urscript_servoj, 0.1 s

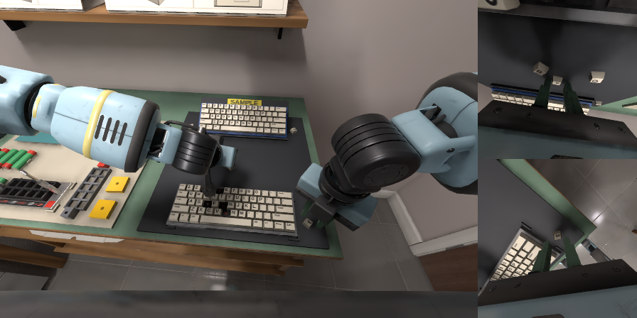R joints 144 42 -114 137 96 -72 133, 351 -161 58, -1 0 -100, -68 -73 1, 25. L joints 136 22 -120 115 46 -59 98, 551 49 27, 62 -16 -77, 25 97 0, 25. Torso joints 335. Base. Head 0 51. Camera 213 0 429, 62 0 -78, 0 -100 0
servoj([2.5207, 0.7313, -1.9880, 2.3858, 1.6828, -1.2644, 2.3231]) # right
rq_move(197) # right
servoj([2.3779, 0.3851, -2.1020, 2.0111, 0.8114, -1.0344, 1.7107]) # left
rq_move(196) # left
set_torso([0.335])
set_base([0.000, 0.000, 0.0000])
set_head([0.0015, 0.8975])

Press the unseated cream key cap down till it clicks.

servoj([2.4025, 0.3931, -2.0864, 2.0211, 0.8460, -1.0404, 1.6912]) # left
